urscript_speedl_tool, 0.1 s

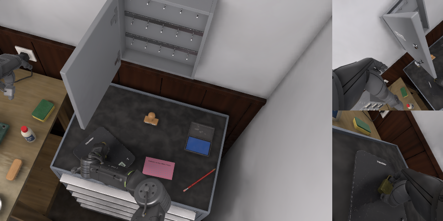R -152 1320 429, 22 98 1, -9 1 100, 13, tips 13 28 103, 12 71 106, 5 37 53, -8 36 47, -19 35 43. L -324 776 455, 0 100 0, -26 0 -97, 81, tips 13 10 103, 18 -89 104, 3 -89 105, -11 -90 102, -24 -88 86. Camera 1351, 8 89 44, 100 -9 0

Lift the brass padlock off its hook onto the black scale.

speedl(in_tool([0.000, 0.000, 0.000, 0.00, 0.00, 0.00]), a=5) # right
rq_move(255) # right
set_thumb([0.000, 0.000, 0.000]) # right
set_index([0.000, 0.000, 0.000]) # right
set_middle([0.000, 0.000, 0.000]) # right
set_ring([0.000, 0.000, 0.000]) # right
set_little([0.000, 0.000, 0.000]) # right
speedl(in_tool([0.000, 0.000, 0.000, 0.00, 0.00, 0.00]), a=5) # left
rq_move(0) # left
set_thumb([0.000, 0.000, 0.000]) # left
set_index([0.000, 0.000, 0.000]) # left
set_middle([0.000, 0.000, 0.000]) # left
set_ring([0.000, 0.000, 0.000]) # left
set_little([0.000, 0.000, 0.000]) # left
